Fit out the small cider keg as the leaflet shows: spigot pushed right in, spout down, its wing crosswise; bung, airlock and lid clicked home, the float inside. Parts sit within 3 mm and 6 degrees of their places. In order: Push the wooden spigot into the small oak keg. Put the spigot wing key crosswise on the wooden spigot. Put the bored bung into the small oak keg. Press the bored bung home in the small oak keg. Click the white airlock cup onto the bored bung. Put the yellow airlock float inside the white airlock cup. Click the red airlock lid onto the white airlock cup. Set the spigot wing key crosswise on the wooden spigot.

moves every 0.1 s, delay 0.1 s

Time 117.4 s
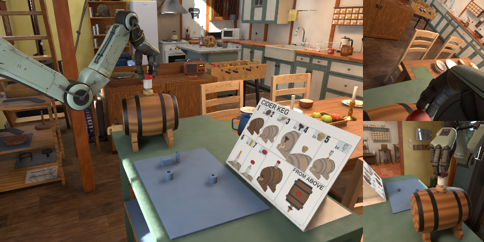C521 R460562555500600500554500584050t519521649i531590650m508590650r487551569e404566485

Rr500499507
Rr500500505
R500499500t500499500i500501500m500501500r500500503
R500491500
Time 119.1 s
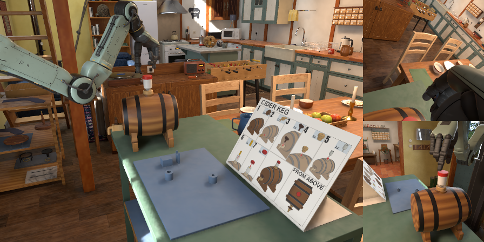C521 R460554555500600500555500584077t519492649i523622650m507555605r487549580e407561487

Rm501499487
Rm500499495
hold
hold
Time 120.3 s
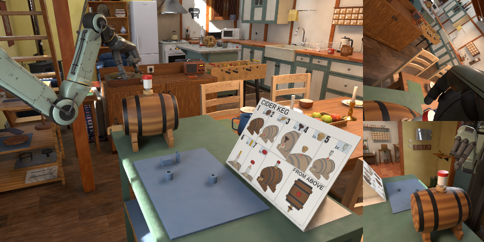C521 R440559546536593504527485595055t520505649i519606650m508552590r487549580e387581479

R471514489498488486500t500502500i500499500m500501500r500499500
R472516490498488486500i500502500m500500501
R473519492497488487500r500500501
R475523493496488488500
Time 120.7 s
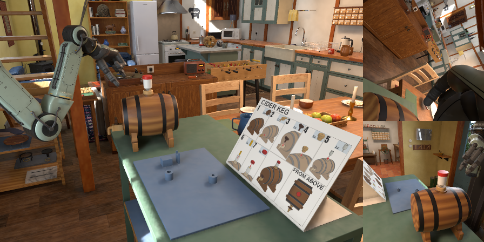C521 R429566543554583510506485599053t520507649i519605650m508553590r487548580e374592468

R478530497494488488500
R481537502493488490500
R488545507491489493500
R494549511490491496500
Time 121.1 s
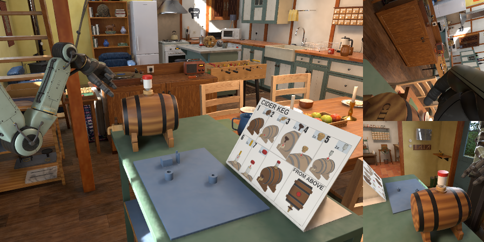C521 R421581543565575511486497599053t520507649i519605650m508552590r487548580e363598456

R497549511491492497500
R498546508493494498500
R499537503496497499500
R500527500499498500500
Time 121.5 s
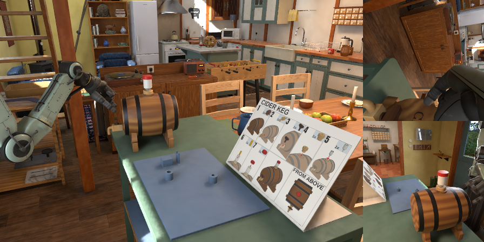C521 R420601547566574508478509597053t520507649i519605650m508552590r487548580e359600450

R500515499500499500500
hold
hold
hold
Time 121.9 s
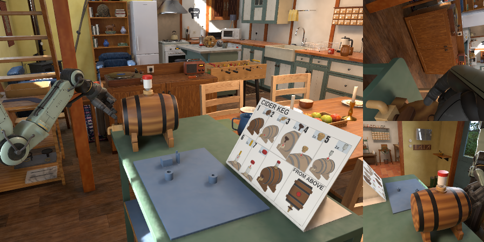C521 R420605546566574509477509597053t520507649i519605650m508552590r487548580e358601448

R500503500t500502500i500499500
R501507500t500506500i500494500m500500498r500500498
R501511500501500500500t500503500i500497500m500500499r499500500
R501513500t500503500i500497500r499500500
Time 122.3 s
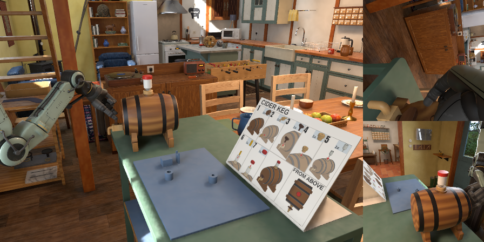C521 R420607547566574509477508597048t520510649i519602650m508553589r487548579e357601448

R500513499t500508500i501493500m500500498r500500499
R500511499t500501500i500499500m500500501r501500500
R500506499
Rr500500501
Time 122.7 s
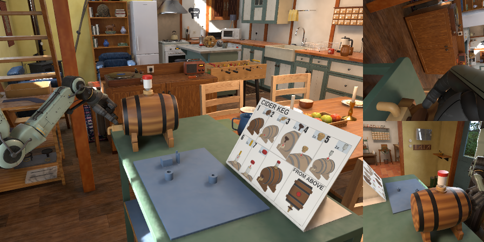C521 R421612546566574509477508597043t520513649i520599650m508552589r487548579e356601445

hold
Rt500502500i500498500
Rt500505500i500495500
Rt500505500
Rt500505500i500495500
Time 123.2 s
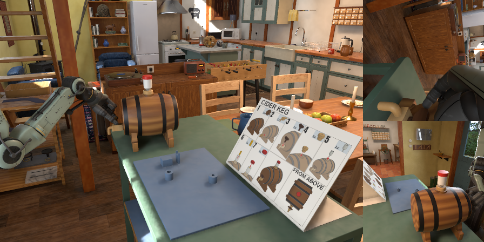C521 R421612546566574510477508597039t520516649i520596650m508552590r486548580e356601445

Rt500504500i500495500
Rt500504500i500495500
Rt500504500i500495500
Rt500501500i500498500
Rt501507499i501492499m500500498r500500498
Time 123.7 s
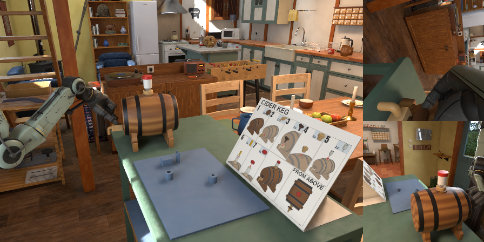C521 R421612546566574510477508597033t520520649i520591650m508552589r486548579e356601445

Rt501513498i502487498m500500496r500500496
Rt501515498i502485498
Rt501516497i502484497m500500496r500500496
Rm500500496r500500497
Rm500500496r500500497
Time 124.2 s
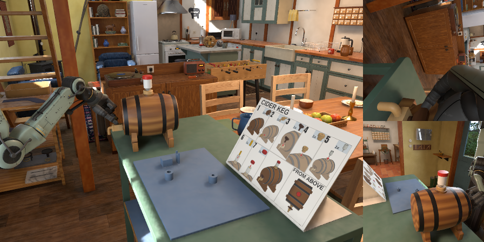C521 R421612546566574510477508597032t520521648i520590650m508553584r486549574e356601445

Rm500500496r500501497
hold
R501500499503501501500m500500496r500501497
R501500498506501502500
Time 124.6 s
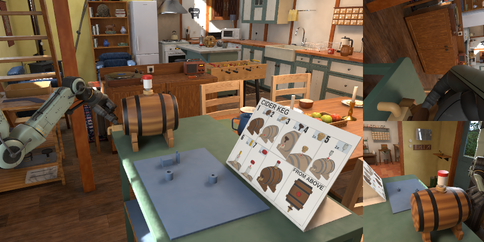C521 R421612546566574511478506597032t520521648i520590650m508553579r486550571e356601444

R501499496506501502500m500501497r500501497
R501499497506501501500
hold
hold
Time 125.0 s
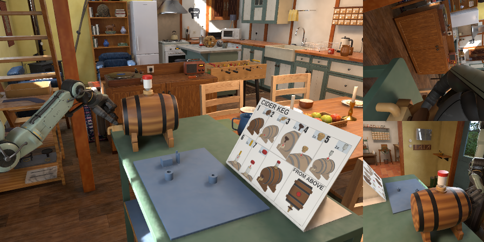C521 R421612545565575515479498598032t520521648i520590650m508554576r486551568e354602441

hold
R500500500
hold
R500500499501499500500
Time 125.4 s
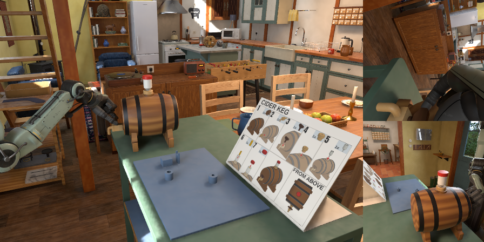C521 R421612545565575516479498598032t520521648i520590650m508554576r486551568e354602440

R500500499502497501500
R501500498502497501500
hold
hold
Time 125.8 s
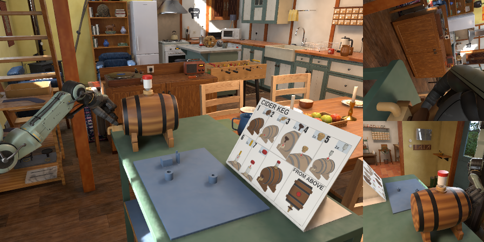C521 R421612545564575520476495597032t520521648i520590650m508554576r486551568e353602439

hold
Rt500508499i500492499r500501500
Rt501500500i500499500r500500499
Rt500499500i500501500r500499500
Rr500499500
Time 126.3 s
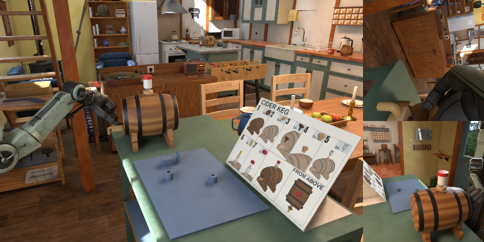C521 R421612545564575519476495597035t520519648i520591650m508554576r486551567e353602439

Rt500499500i501501500
hold
Rt500495500i500505500m500500501r500500501
Rt499493500i499508500m500499506r500499506
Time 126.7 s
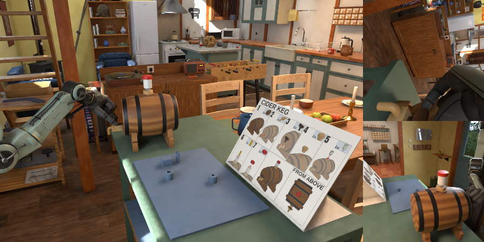C521 R421612545564575519476495597037t520517648i521593650m508554576r486550568e353602439

Rm500500507r500498507
Rt500497500m500500507r500498507
Rm500500507r500500506
Rm500499506r500500505
